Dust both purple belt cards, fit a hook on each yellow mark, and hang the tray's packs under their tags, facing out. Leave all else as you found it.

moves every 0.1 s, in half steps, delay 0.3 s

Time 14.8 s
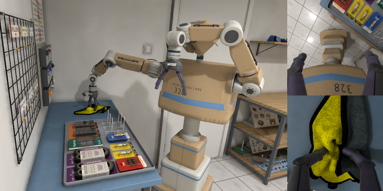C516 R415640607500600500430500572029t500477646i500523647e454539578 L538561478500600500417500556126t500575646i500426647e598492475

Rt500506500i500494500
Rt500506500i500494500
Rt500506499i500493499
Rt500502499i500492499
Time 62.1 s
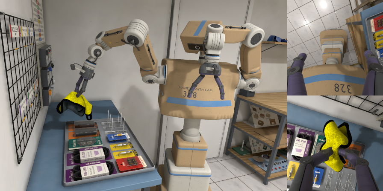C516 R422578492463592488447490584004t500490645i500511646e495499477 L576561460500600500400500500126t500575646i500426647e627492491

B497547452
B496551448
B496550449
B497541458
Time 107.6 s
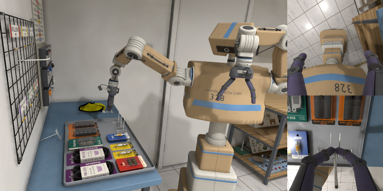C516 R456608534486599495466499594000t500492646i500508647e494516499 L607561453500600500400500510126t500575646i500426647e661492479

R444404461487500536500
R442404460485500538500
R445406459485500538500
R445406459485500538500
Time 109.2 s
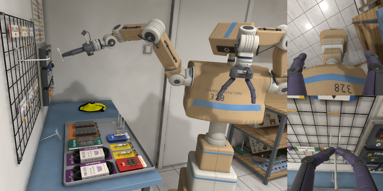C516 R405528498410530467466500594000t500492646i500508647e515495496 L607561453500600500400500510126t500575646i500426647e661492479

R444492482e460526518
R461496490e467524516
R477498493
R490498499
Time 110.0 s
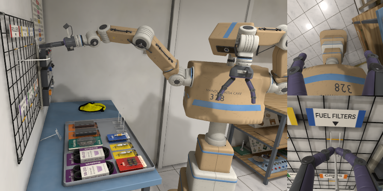C516 R384521490408520467466500594000t500492646i500508647e503503499 L607561453500600500400500510126t500575646i500426647e661492479

hold
hold
R504496504
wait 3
R500498500501500499500
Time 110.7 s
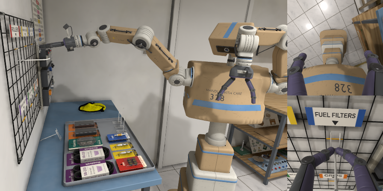C516 R384521490408520467466500594000t500492646i500508647e503503499 L607561453500600500400500510126t500575646i500426647e661492479

R494498498502500494500
R486498495504500490500
R484498494502502489500
R487500497501502493500
R494498498
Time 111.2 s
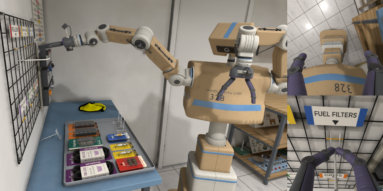C516 R382521489409524467466500594000t500492646i500508647e501504501 L607561453500600500400500510126t500575646i500426647e661492479

R499500499500500500500
R503506503
R504510504499500504500
R504512501498500509500
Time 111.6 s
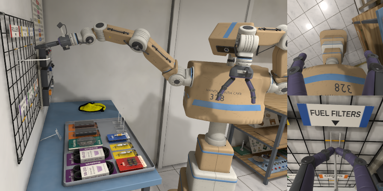C516 R380522488409527468467501594000t500492646i500508647e499506503 L607561453500600500400500510126t500575646i500426647e661492479

R504514501497500513500
R503512503494500516500
R503510503495500514500
R503506503496500510500
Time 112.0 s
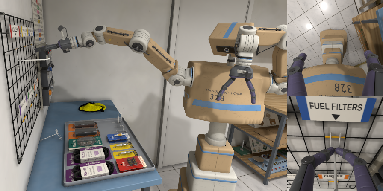C516 R380525488408522468467500595000t500492646i500508647e500507499 L607561453500600500400500510126t500575646i500426647e661492479

R503502503
hold
hold
hold
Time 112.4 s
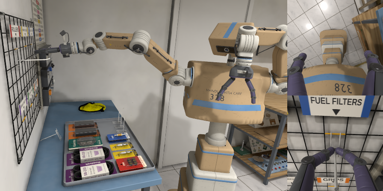C516 R380527488407514467467500594000t500492646i500508647e500508497 L607561453500600500400500510126t500575646i500426647e661492479

Rt500502499i500497499
Rt500499500i500499500
Rt500498500i500502500
Rt500496500i500504500
Rt500492500i500509500
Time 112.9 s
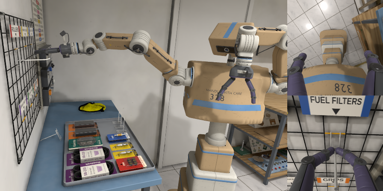C516 R380527488407514467467500594000t500491646i500508647e500509497 L607561453500600500400500510126t500575646i500426647e661492479

Ri500508500
Rt500496500
hold
hold
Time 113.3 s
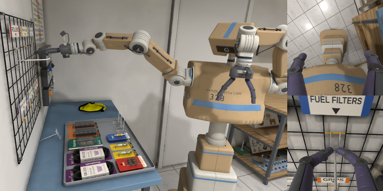C516 R380528488407514467467500594013t500485646i500514647e500509497 L607561453500600500400500510126t500575646i500426647e661492479

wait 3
R510496504
R517496507
R533496514
R552496520
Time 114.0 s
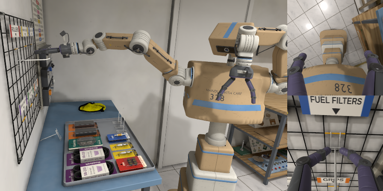C516 R380527488407514467467500594018t500482646i500517647e500508497 L607561453500600500400500510126t500575646i500426647e661492479

R572496527e539468484
R586500533e545464486
R594510535502500494500e545466489
R593522537505500486500
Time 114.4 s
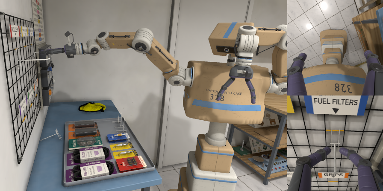C516 R388528491406514468467500594018t500482646i500518647e507503493 L607561453500600500400500510126t500575646i500426647e661492479

R589540536508498475500
R583556533511498467500
R581570532513498461500
R578578532516498458500e514490502
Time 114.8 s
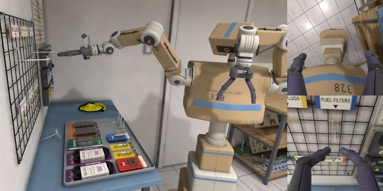C516 R405530497407518468468500595019t500482646i500518647e514498491 L607561453500600500400500510126t500575646i500426647e661492479

R577580531516498455500
R578580532517500454500
R578580532517500454500
R577582531516498455500
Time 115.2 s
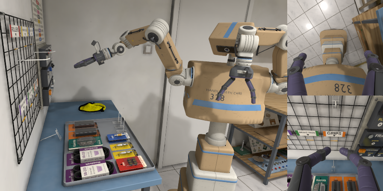C516 R424548504417547471467500594019t500482646i500518647e519494491 L607561453500600500400500510126t500575646i500426647e661492479

R576582532516498455500
R576582532516500455500
R576582532516500452500
R574582531516500452500e474524493
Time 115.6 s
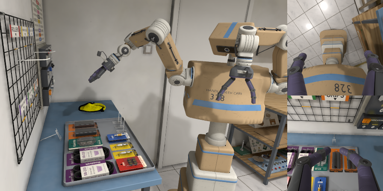C516 R440566510436573478467499594019t500482646i500518647e518496489 L607561453500600500400500510126t500575646i500426647e661492479

R577584531517500454500
R577582531516500455500
R576582532516500455500
R574580531514498457500
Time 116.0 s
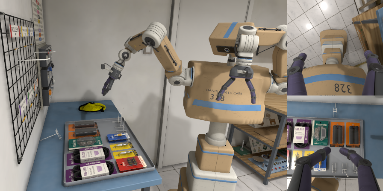C516 R454582516460590486467500594019t500482646i500518647e515500488 L607561453500600500400500510126t500575646i500426647e661492479

R565572529513498461500
R555560525512500468500
R541542517510500477500
R526524510505500486500
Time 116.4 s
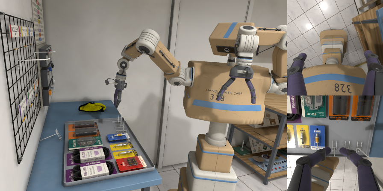C516 R473603523494600498466500594019t500482646i500518647e505511485 L607561453500600500400500510126t500575646i500426647e661492479

R514510505
hold
hold
hold
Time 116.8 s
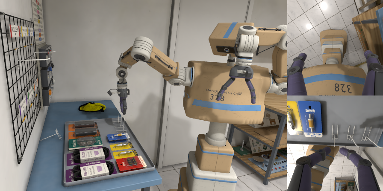C516 R480612526509600503466500594019t500482646i500518647e502516484 L607561453500600500400500510126t500575646i500426647e661492479

hold
hold
hold
R501496501
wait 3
R501508501
R503520503501500499500
R503536503
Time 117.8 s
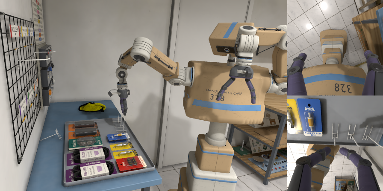C516 R480612526509600503466500594019t500482646i500518647e502516484 L607561453500600500400500510126t500575646i500426647e661492479

R501552501
R501564501
R501568501
R503564503e477534511
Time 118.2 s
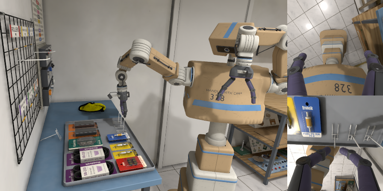C516 R480618526510599504466500594019t500482646i500518647e499521485 L607561453500600500400500510126t500575646i500426647e661492479

R503554503
R503540500
R501526501
R501512501
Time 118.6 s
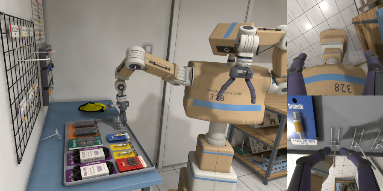C516 R480633526510599504466500594019t500482646i500518647e494529487 L607561453500600500400500510126t500575646i500426647e661492479

R503506503
hold
hold
hold
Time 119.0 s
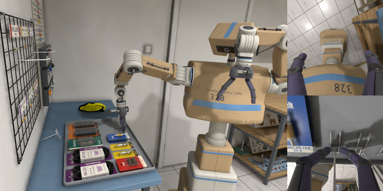C516 R480638526510599504466500594019t500482646i500518647e492532488 L607561453500600500400500510126t500575646i500426647e661492479

R504496501t500505500i500494500
R504494501
Rt500505500i500494500
Rt500505500i500493499
Rt500505500i500494500
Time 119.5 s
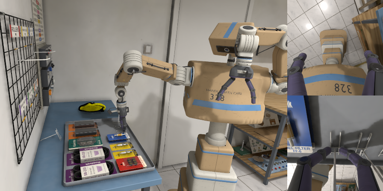C516 R480639526510599504466500594013t500485646i500515647e492532488 L607561453500600500400500510126t500575646i500426647e661492479

Rt500505500i500494500
Rt500501499i500498499
Rt500503498i500495497
hold
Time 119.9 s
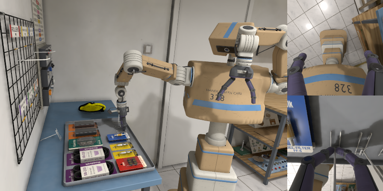C516 R480638526510599504466500594001t500491647i500508648e492531488 L607561453500600500400500510126t500575646i500426647e661492479

R501492501t500505499i500494498
R503482503
R504462501
R504444501
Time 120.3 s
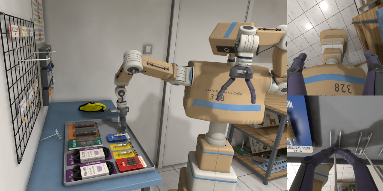C516 R480638526510599504466500594000t500491646i500507646e492531488 L607561453500600500400500510126t500575646i500426647e661492479

R501422501
R500410500
R496404496497500503500
R488410487496500507500
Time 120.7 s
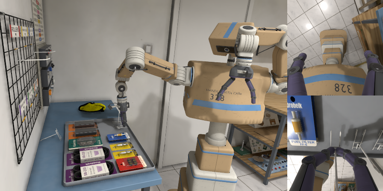C516 R481627526509599504466499594000t500492647i500508647e496525485 L607561453500600500400500510126t500575646i500426647e661492479

R473422470494500516500
R455438455492500525500e542456492
R440452438486500533500
R429460426484500539500
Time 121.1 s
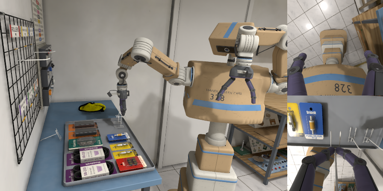C516 R477609522503600501466500594000t500492647i500508647e505514482 L607561453500600500400500510126t500575646i500426647e661492479

R423466421484500542500
R425468422484500542500
R423466421483500544500
R426468421483500546500
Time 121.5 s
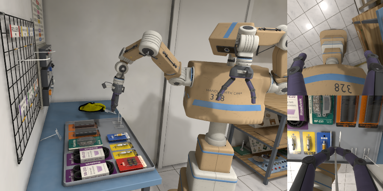C516 R461600507476597492466500594000t500492647i500508647e513509479 L607561453500600500400500510126t500575646i500426647e661492479

R423468418483500546500
R422468420483500546500e516526466
R422468420483500546500
R422468420483500546500
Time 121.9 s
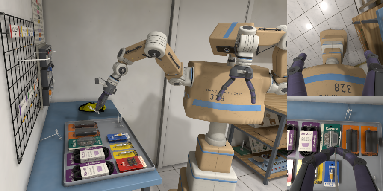C516 R444594489448583482466500594000t500492647i500508647e518511473 L607561453500600500400500510126t500575646i500426647e661492479

R423470421483500544500
R423472424484500542500e505558467
R421474427485498538500
R423480439489498530500
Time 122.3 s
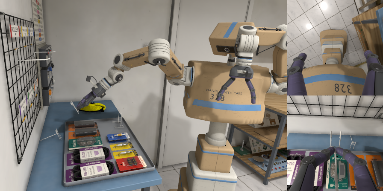C516 R426587472425561474467500594000t500492647i500508647e521519465 L607561453500600500400500510126t500575646i500426647e661492479

R424486454493500520500
R427490465497502513500
R442494478
R458496487
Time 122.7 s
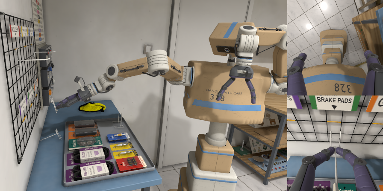C516 R408583458415542469466500594000t500492647i500508647e517530463 L607561453500600500400500510126t500575646i500426647e661492479

R476496494499500501500
R489496498
hold
hold
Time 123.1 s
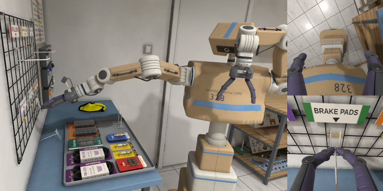C516 R398582454414540469466500594000t500492647i500508647e511534465 L607561453500600500400500510126t500575646i500426647e661492479

hold
hold
R497498500e491500508
R491500498501502499500
R487500497503502497500
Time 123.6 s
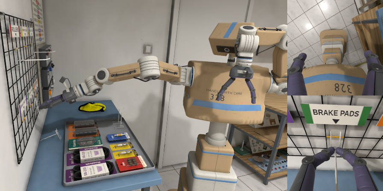C516 R397582454413539469466500594000t500492647i500508647e511534466 L607561453500600500400500510126t500575646i500426647e661492479

R486502495503502497500
R488500495501502499500
R491498498
R499502501
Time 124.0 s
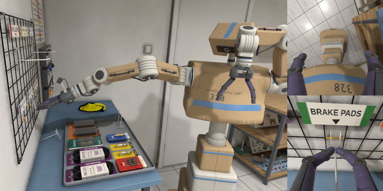C516 R394583453414541471468499595000t500492647i500508647e508535468 L607561453500600500400500510126t500575646i500426647e661492479

R503506503
R504508501499500504500
R504510501496500507500
R504512501495500512500
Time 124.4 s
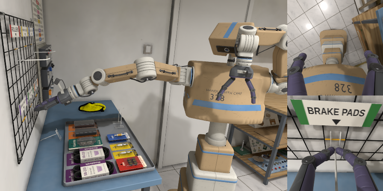C516 R393585452414542471468499595000t500492647i500508647e507536468 L607561453500600500400500510126t500575646i500426647e661492479

R503514503494500516500
R502510504495500514500
R502506504496500510500
R503500503498500506500
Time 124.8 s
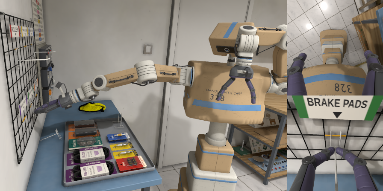C516 R393588452411534470468500595000t500492647i500508647e508541466 L607561453500600500400500510126t500575646i500426647e661492479

hold
hold
hold
Rt500502499i500497499
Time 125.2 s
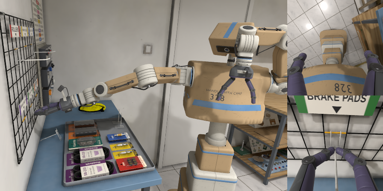C516 R392589452409529469468500595000t500492647i500508647e508543466 L607561453500600500400500510126t500575646i500426647e661492479

Rt500499500i500499500
Rt500498500i500502500
Rt500496500i500504500
Rt500491499i500510499
Ri500508499
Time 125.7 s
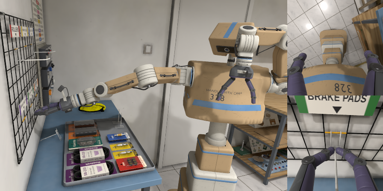C516 R392589452409529469468500595001t500491647i500508648e508544466 L607561453500600500400500510126t500575646i500426647e661492479

Rt500496500
Ri500502500
hold
hold
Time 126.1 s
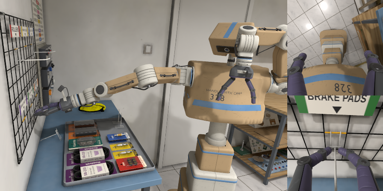C516 R392589452409529469468500595016t500483646i500516647e508544466 L607561453500600500400500510126t500575646i500426647e661492479

R507496504
R516496506
R532496512
R551494518
R570494527e540478476
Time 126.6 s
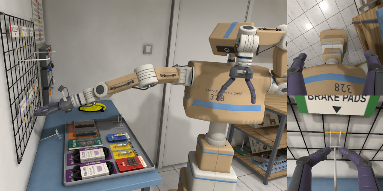C516 R393589452409529469468500595018t500482646i500517647e509543465 L607561453500600500400500510126t500575646i500426647e661492479

R583496533e548472476
R588500543502502494500i500499500e548472479
R588504554505500488500e543470485
R583508569507500480500e528466495
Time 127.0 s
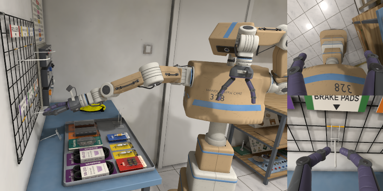C516 R403589456409529469468500595018t500482646i500517647e515540461 L607561453500600500400500510126t500575646i500426647e661492479

R576514581511500472500e503458511
R570518589513500464500e475446531
R566518591515500459500e455434551
R565518592513498458500
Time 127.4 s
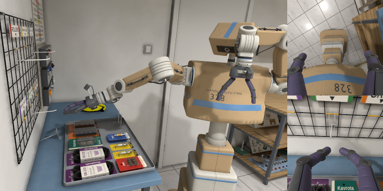C516 R423591469413539471469499595018t500482646i500517647e524531459 L607561453500600500400500510126t500575646i500426647e661492479

R565518592512498457500
R565520592513498455500
R567522594514496457500
R565522592514496457500
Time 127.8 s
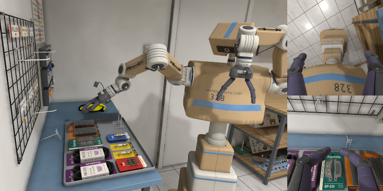C516 R437596488427564477469498595018t500482646i500517646e515517470 L607561453500600500400500510126t500575646i500426647e661492479

R564522594514498457500
R562522595514500457500
R564522597514500457500e463500548
R565522598514498457500
